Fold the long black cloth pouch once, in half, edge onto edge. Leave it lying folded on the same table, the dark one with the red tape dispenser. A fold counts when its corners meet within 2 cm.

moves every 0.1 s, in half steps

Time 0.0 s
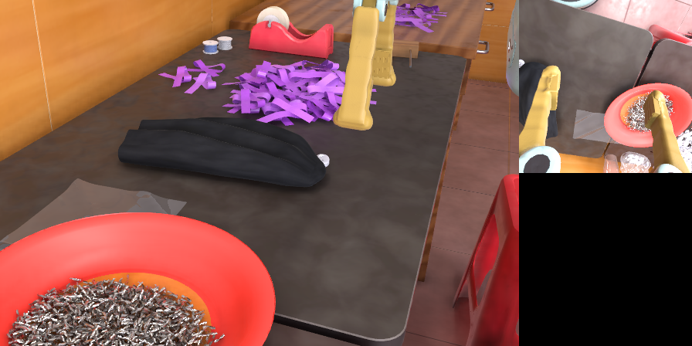C528 R524549376500600500465500406100e562467399

hold
R500506500
R500518500e500518500
R500536500e500536500
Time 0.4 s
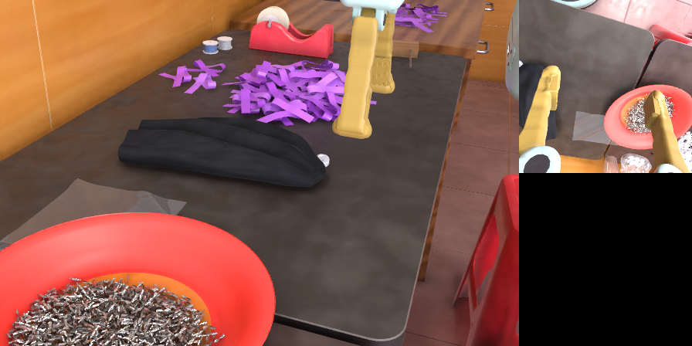C528 R524552376500600500465500406100e562468399

R500548500e500546500
R500550500e498546499
R501546502e500544500
R501538502e502542501
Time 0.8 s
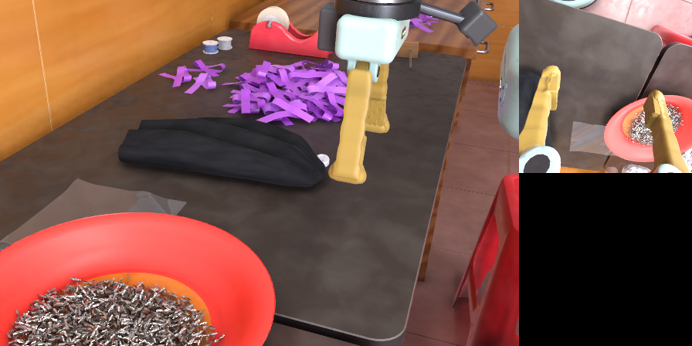C528 R524563376500600500465500406100e562478399

R500526500e505534503
hold
hold
hold
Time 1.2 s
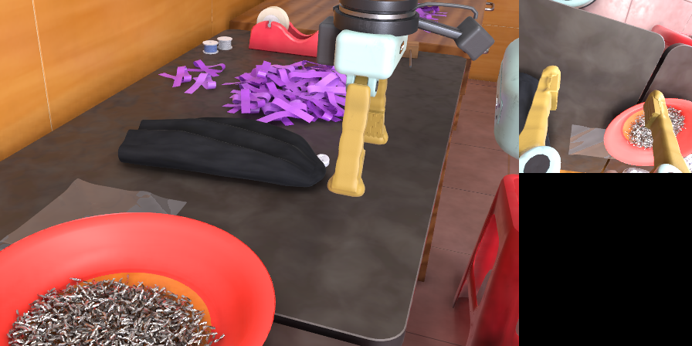C528 R524565376500600500465500406100e563482399

hold
hold
R482500531500474500460
R464502561500446500500
R456502574500436500500
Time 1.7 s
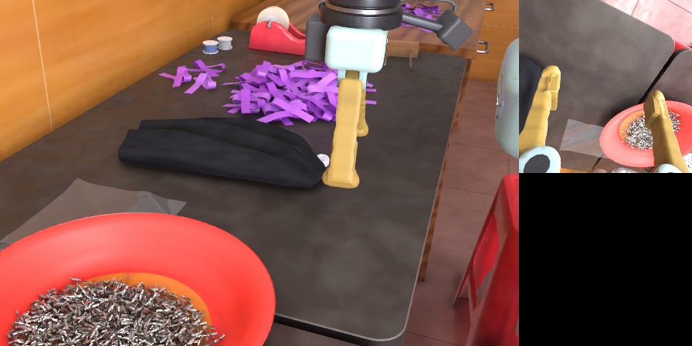C528 R520565382500600500483500401100e561482402

R456502574501436502500
R455502572503434503500
R457502572503434503500
R457502573502434501500
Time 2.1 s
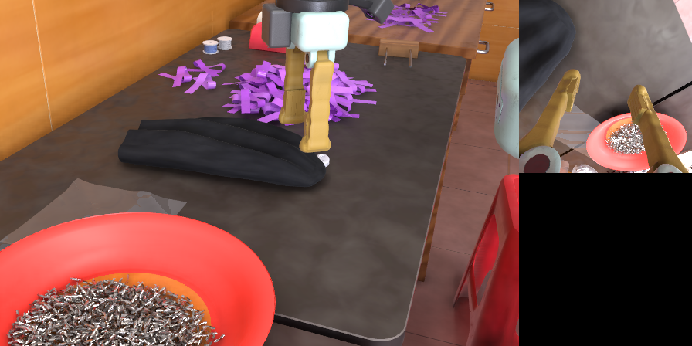C528 R511565397500600499531500405060e556485409

R456502574502436501500
R456502574502436501500
R456502574503434503500
R456502574503434503500
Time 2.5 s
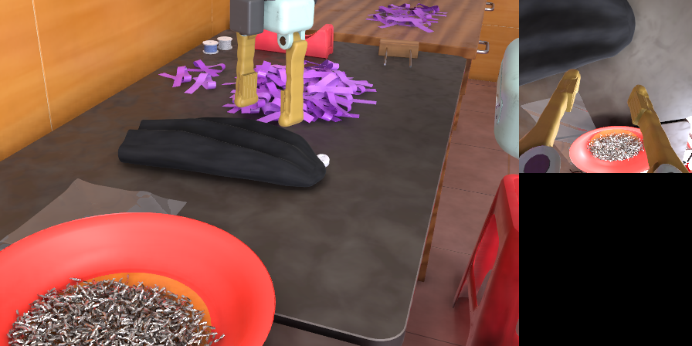C528 R501566413499600499571500430060e550490416

R456502574503436503500
R455502572502436501500
R458502567502440501500
R472502544502460501500
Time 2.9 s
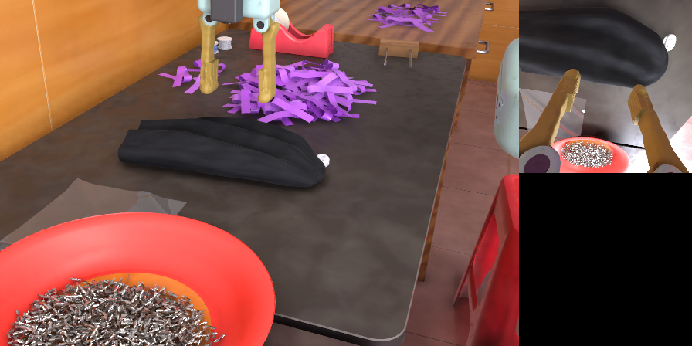C528 R492566428499600500595501469060e544502423

R489500518
hold
R500498500501500502500
hold
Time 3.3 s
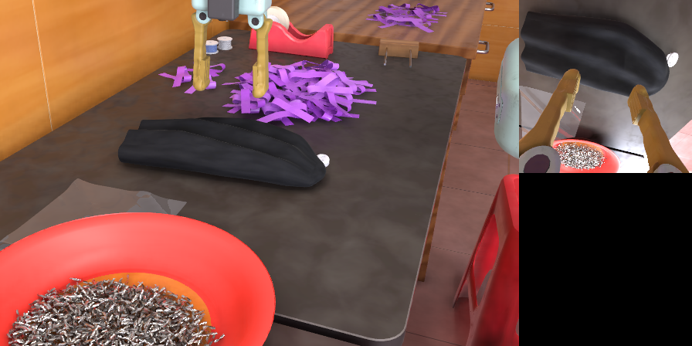C528 R491566430498600500597502476060e543505424

hold
R497538505499500498500
R494574508499498498500
R494584508501498498500
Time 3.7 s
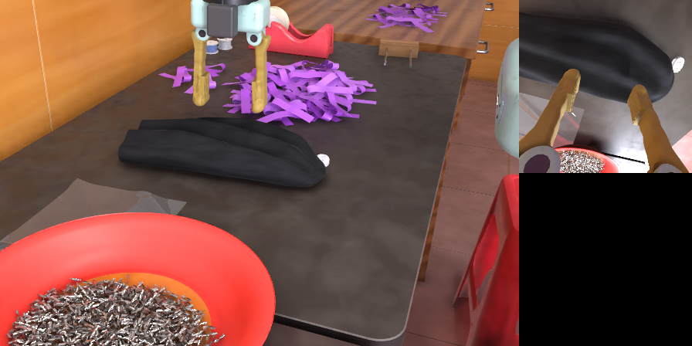C528 R491574431499600500597501476060e541509425

R496574507501500498500
R499560502500500500500
R500548500
R498542501
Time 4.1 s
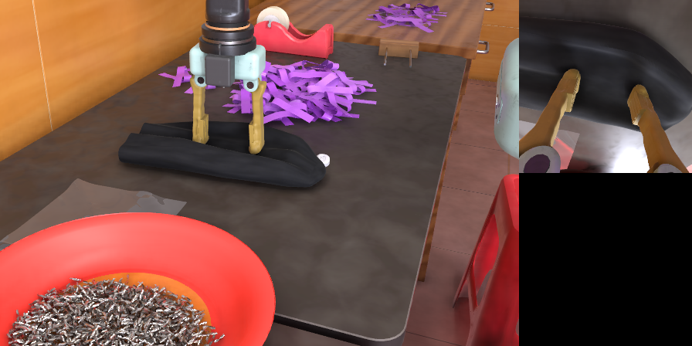C528 R491587432500600500597500477060e540518425

R498538501
R498526501
hold
hold
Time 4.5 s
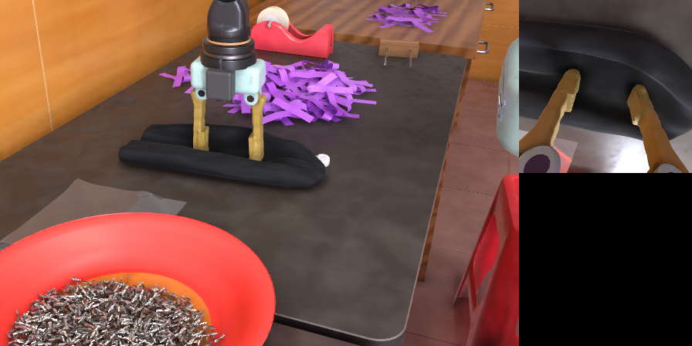C528 R490591432500600500597500476060e540523425

hold
R500516500500500500490
R498514501499500498490
R498514501499500498490
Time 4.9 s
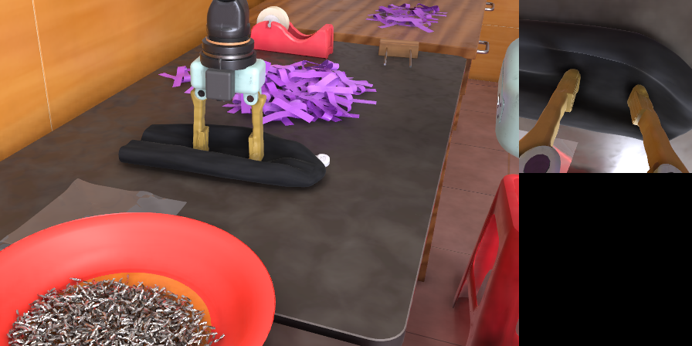C528 R490591432500600500597500476060e540523426

hold
R500514500500500500490
R500514500500500500490
R500514500499500498490
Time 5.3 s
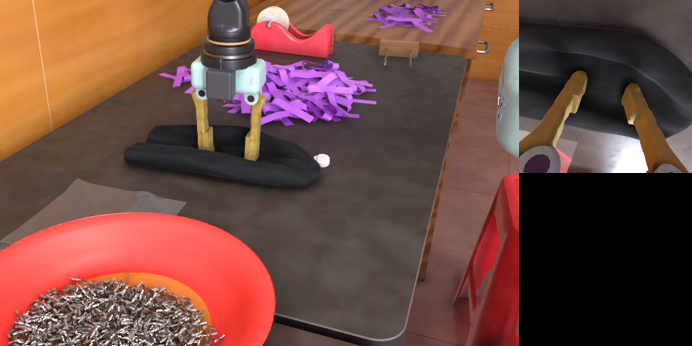C528 R491591432500600500597500476042e540522425

R498514501499500498490
R498514501500500500490
hold
hold
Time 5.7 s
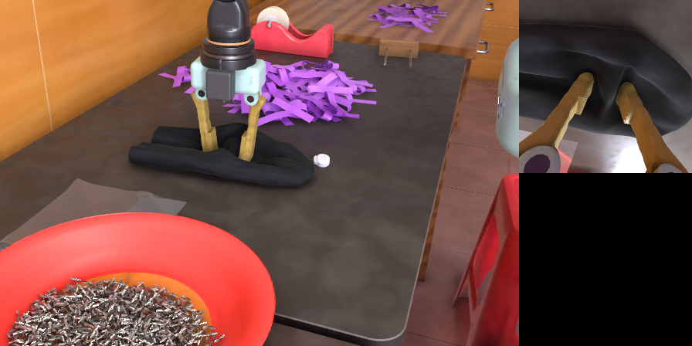C528 R490591432499600500597501476030e540522426

hold
R498512501499500498490
R498512501499500498490
R500512500500500500490
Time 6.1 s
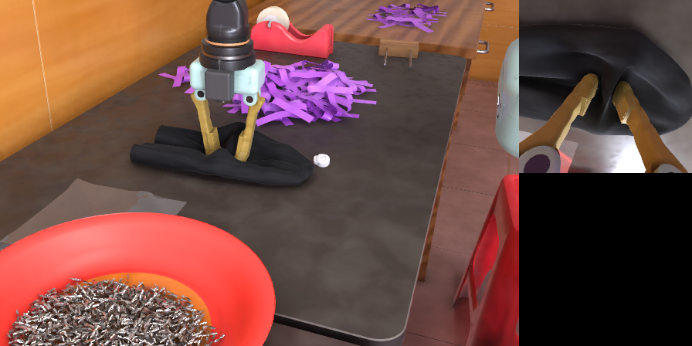C528 R490591432500600500597500476020e540524426

R500512500500500500490
R500512500499500498490
hold
hold
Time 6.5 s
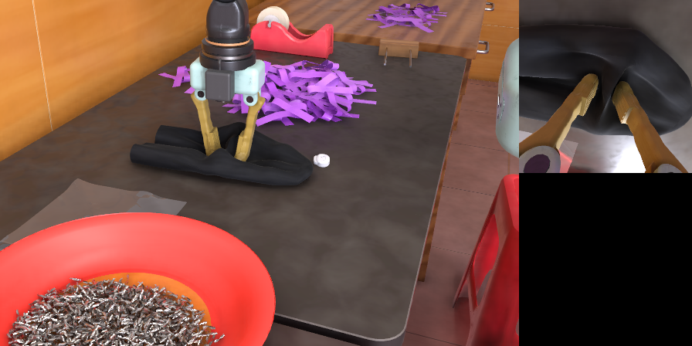C528 R490591432500600500597500476017e540524426

R500510500500500500492
R501510502500500500494
hold
hold
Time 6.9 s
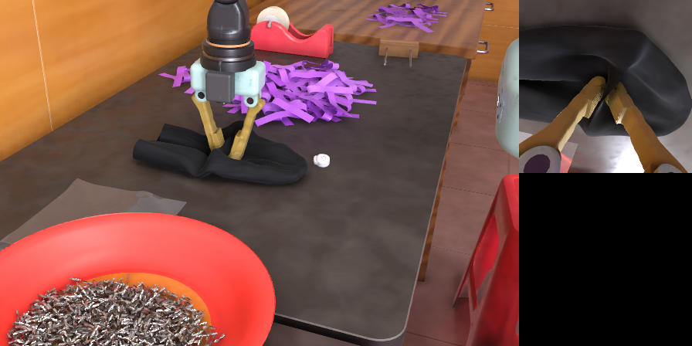C528 R490591432499600500597500476003e540522426

hold
R500508500
hold
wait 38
R498480501501498504500
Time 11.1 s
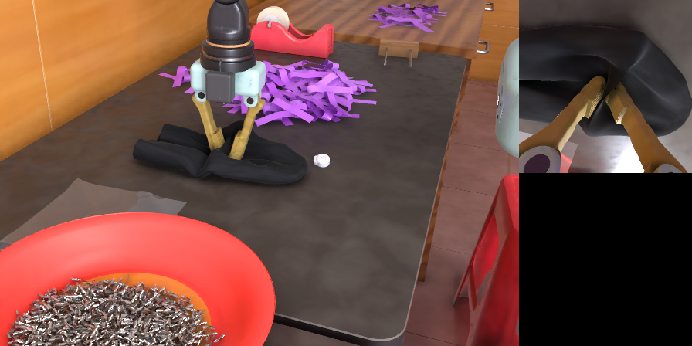C528 R490591432499600500597501476003e540522426

R496452501502498508500
R496434501502498512500
R492428500503496522500
R487428500504492534500
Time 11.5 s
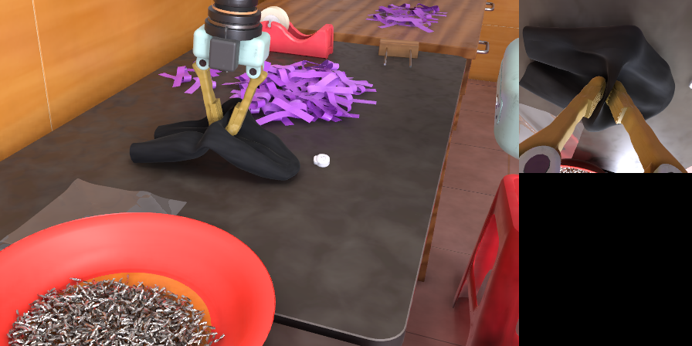C528 R489579432489599501597511479003e543504425

R484438501506490542500
R482452501508490546500
R479466500508492548500
R479476500509494550500
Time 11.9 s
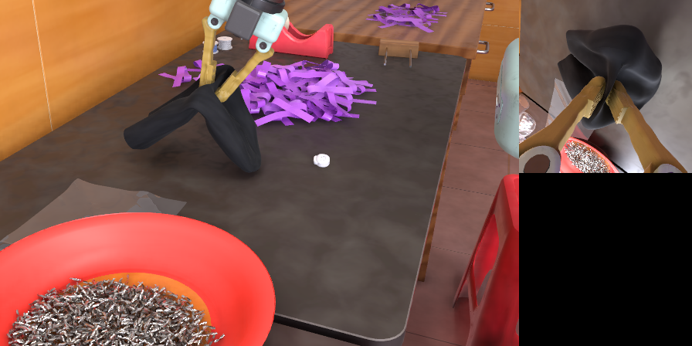C528 R485568432457590505589543487003e553487424

R481484508511498543500
R484490501505498532500
R486494494502496527500
R487494498502498527500
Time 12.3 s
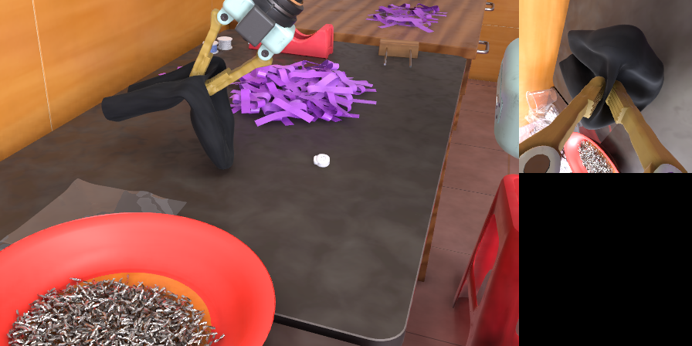C528 R481565432435575507575566491003e555484423

R484492503504500532500
R478492503505500543500
R473494502506500548500
R471498500507500550500
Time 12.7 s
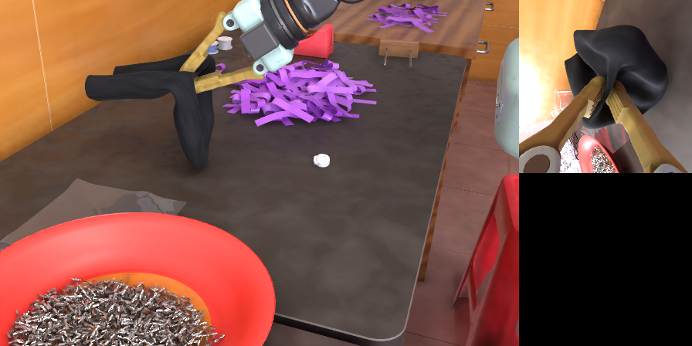C528 R477564432416553510553585494003e552488424

R471506500505500553500
R473520500505500553500
R481520499504500541500
hold
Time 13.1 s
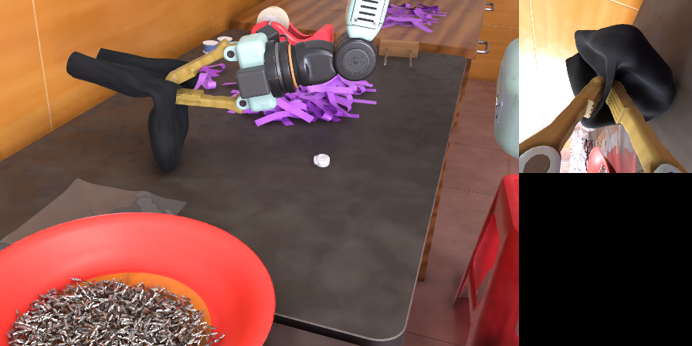C528 R471567433403521511521598498003e542505424

hold
hold
hold
hold
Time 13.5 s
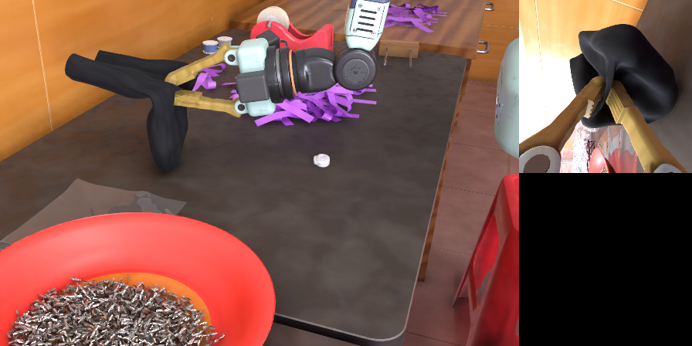C528 R471567432403519511519598498003e542506424

hold
R529512498
R559524495
R569530494501500496500
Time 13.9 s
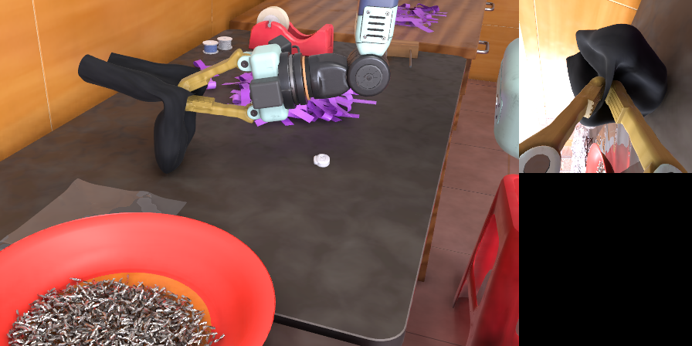C528 R477570432403520511519598498003e542507424

R565534493500500492500
R558538493498500488500
R555540494497500484500
R549538496498500480500
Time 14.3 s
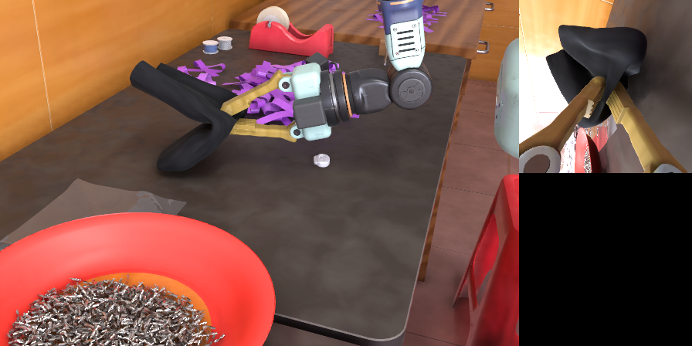C528 R490577430405528511528596497003e541510424

R544534495498500480500
R541532496497500478500
R537530497497500476500
R522518497
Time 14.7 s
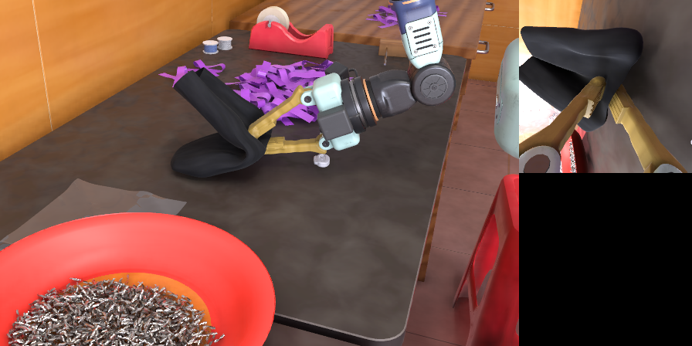C528 R499584429410543510543590495003e542509425

R508506500500500494500
hold
R500500500
hold
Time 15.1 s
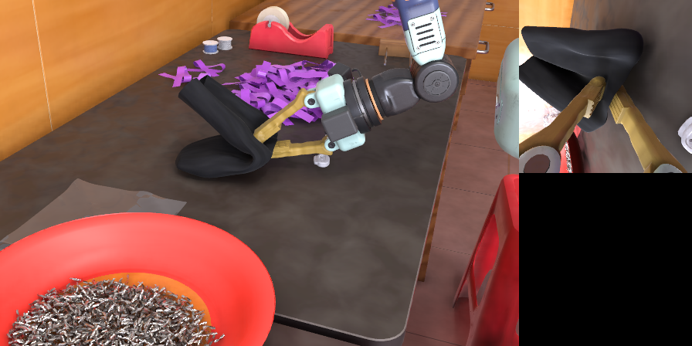C528 R500585429412545510545589495003e542508424

hold
R492490502499500498540
R488482502499500496540
R492484500497500484540
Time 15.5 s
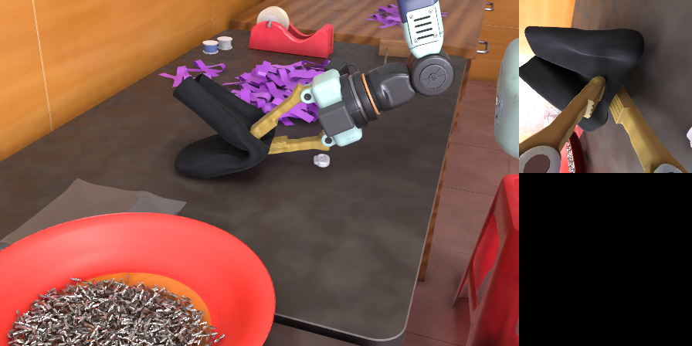C528 R499583429412547510546588495003e543505424

R502492499497500470540
R516494499496500453540
R529494498491502442540
R530484497481514445524
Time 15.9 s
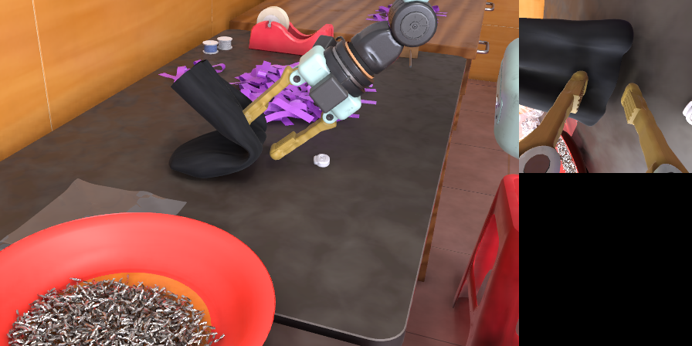C528 R501581429431572508571570491043e551489423

R524474497475528458500
R514472498469540472500
R506478500466550483500
R504484501467556487500
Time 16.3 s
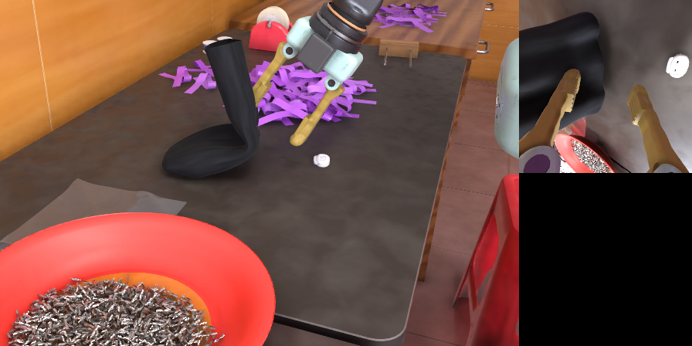C528 R505576429451587506577547457062e559480422

R502486499469556488500
R499488498471556488500
R496490501473558485500
R492492502474558485500
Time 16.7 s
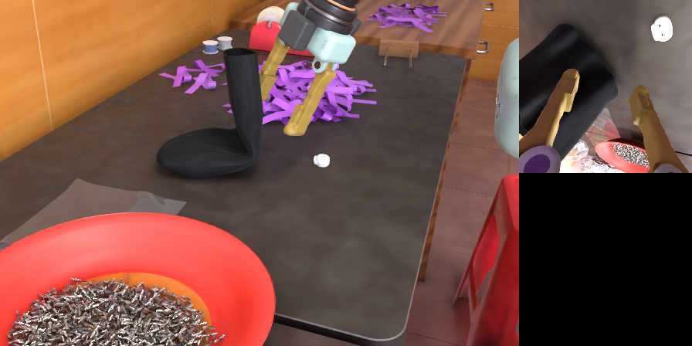C528 R505573429462592504554526420062e560480422

R486492502476558484500
R482494501479560485500
R478494503481562485500
R473496502483562484500
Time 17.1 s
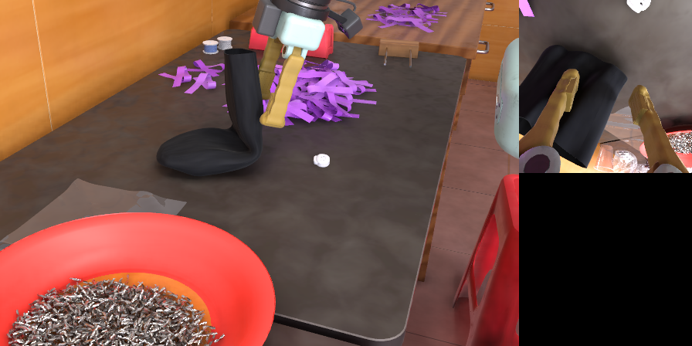C528 R501572429474597503516508402062e556483423

R471498502486556488500
R482500503491536492500
R494500502
hold
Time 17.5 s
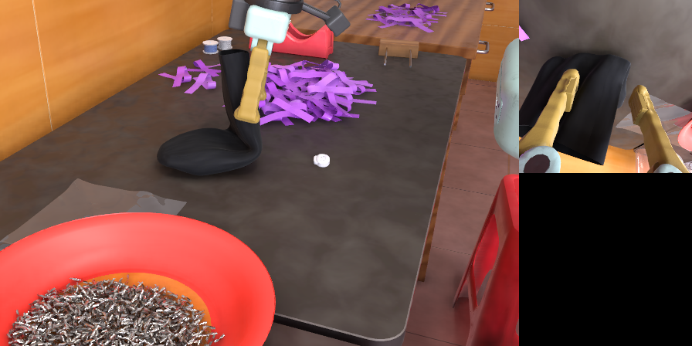C528 R498571430482598502488500401062e552488423

hold
R505494515499484502474
R509488529499468502500
R507488531499464504500
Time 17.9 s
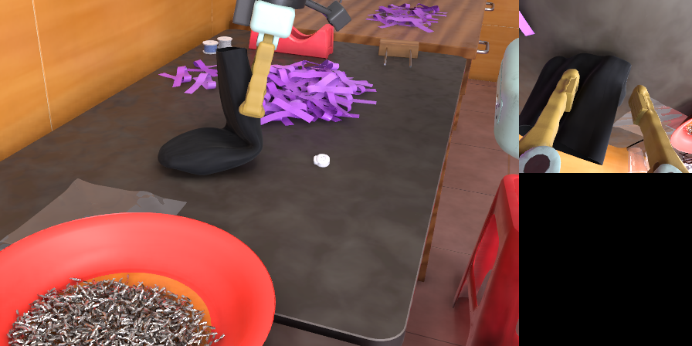C528 R499570432481598500500500400062e553487425

R495492525500470506500
R469500509500484508500
R447510497500496513500
R439524491500502513500
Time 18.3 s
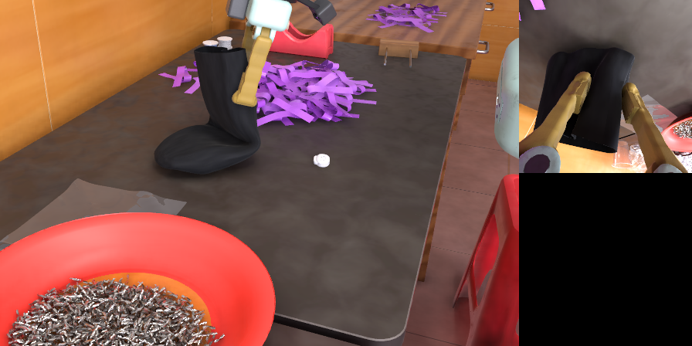C528 R493570435475597496514500401036e552489428

R441534491498502513500
R449542490498500515500
R459542489498500515500
R475528493
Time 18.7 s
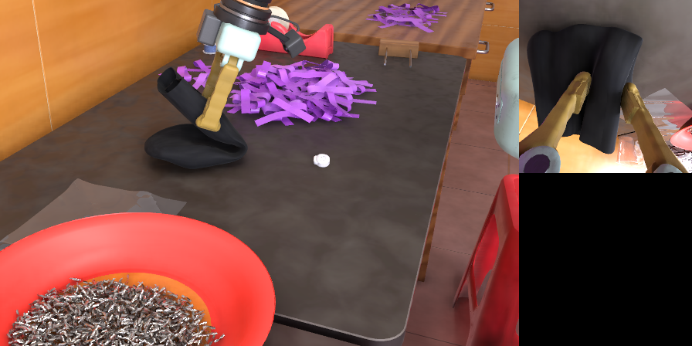C528 R482578433466594495513500401036e546498428

hold
hold
hold
R504506486501492498526
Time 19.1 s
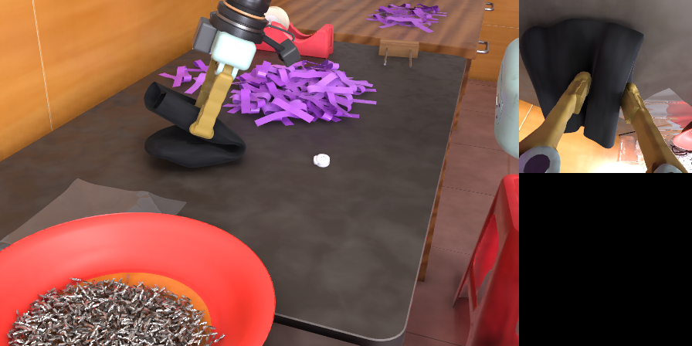C528 R481580433465593495513500401036e545499427

R508514472501486496500
R512522471501486496500
R515530479501490496500
R516532483501490496500
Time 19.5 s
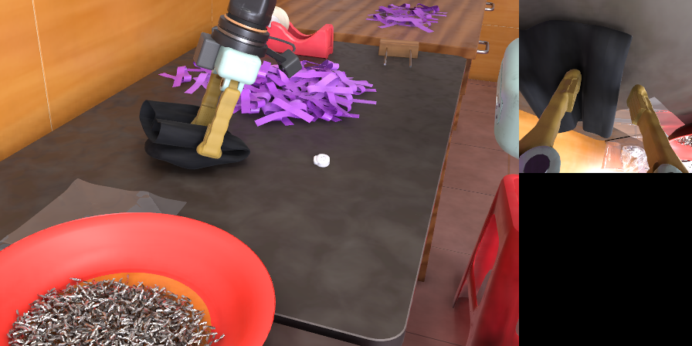C528 R483584427468595493522500402062e544501426

R514532483501490496500
R509526487
R506522492
R503512495
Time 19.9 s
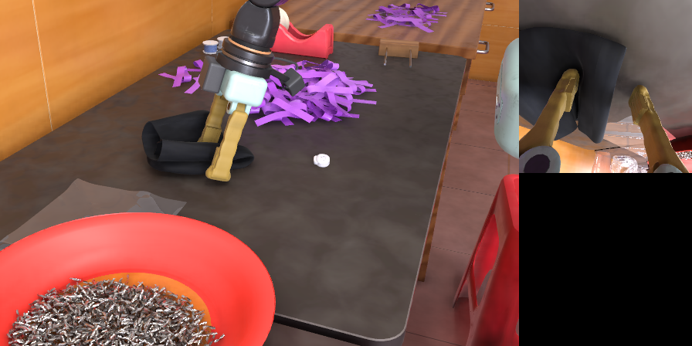C528 R485590425470595492526501404062e543503424

hold
hold
R500490500
R500474500
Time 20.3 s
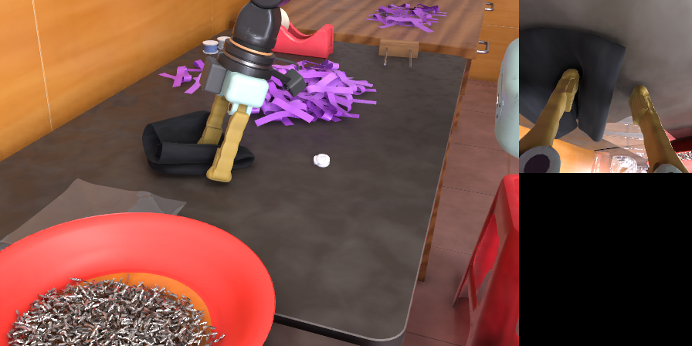C528 R485589425470595493527501404062e544502424

R500464500
R500458500
R497450505498496501500
R495442510500490500500
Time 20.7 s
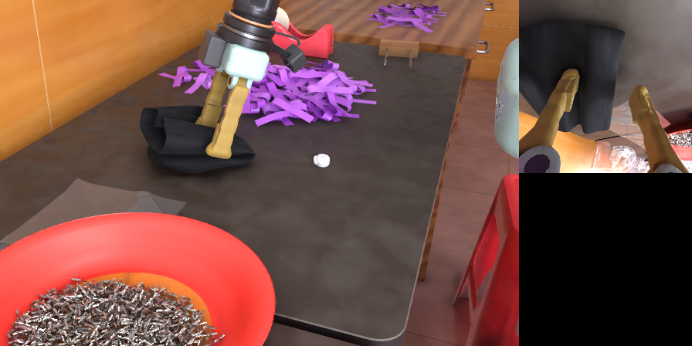C528 R485580425470595492527500404062e546497424

R492438515500486500500
R492444515499484498500
R495466510
R497488505500496500500
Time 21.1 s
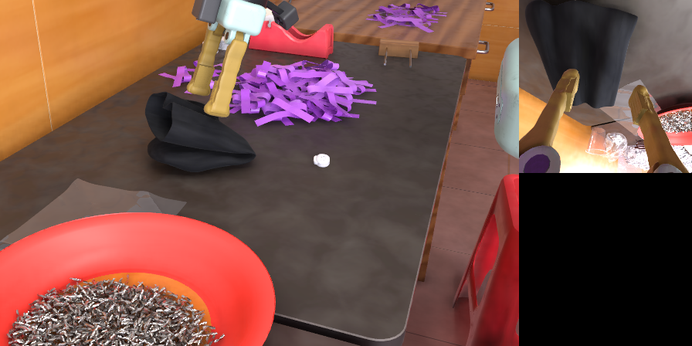C528 R484569428472595489536500407062e548495426

hold
hold
hold
hold
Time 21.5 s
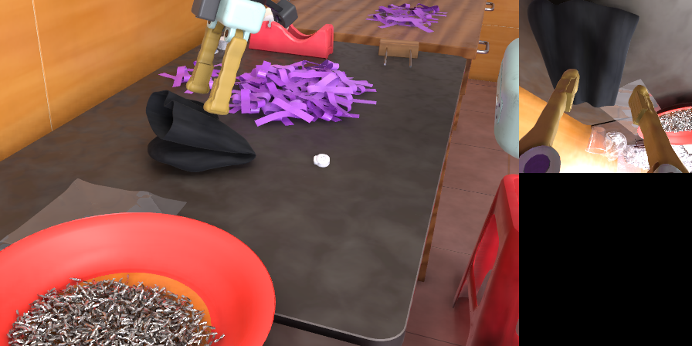C528 R484569428471595489537500407062e548495426

R470512511497506509497
R444524521493512517500
R445542512493508519500
R460554498496504516500
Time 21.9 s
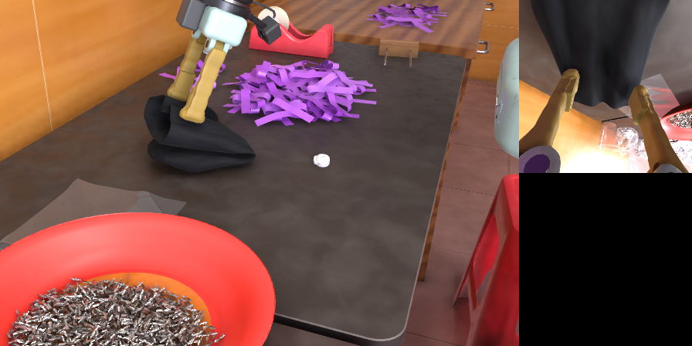C528 R475574430463592487532499405060e544502428

R472556492498502513500
R481554493497500511500
R488544495
R493536498499500504500
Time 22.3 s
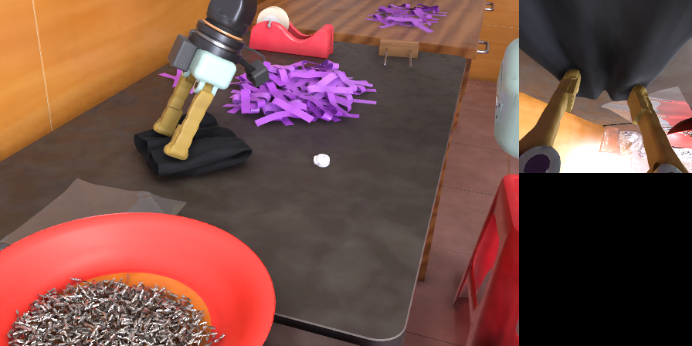C528 R471585429456589485532500405059e542510429

R496530499
R496528501
R498518501
hold
